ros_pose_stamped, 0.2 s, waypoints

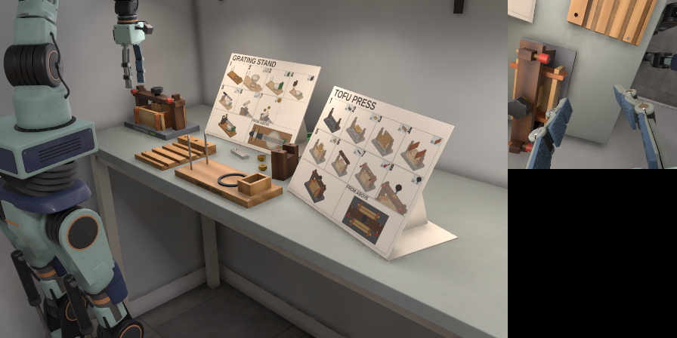R 491 171 223, 0 0 -100, -94 -35 0, 70. Base. Camera -738 -1237 612, 74 56 -37, 59 -81 -5
pose: {position: {x: 0.4907, y: 0.1715, z: 0.2228}, orientation: {x: -0.821, y: 0.570, z: 0.003, w: 0.000}}
gripper: {position: 0.0698}
base: {forward: 0.0000, left: 0.0000, turn_left: 0.000}

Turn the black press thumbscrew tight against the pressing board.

finished: true
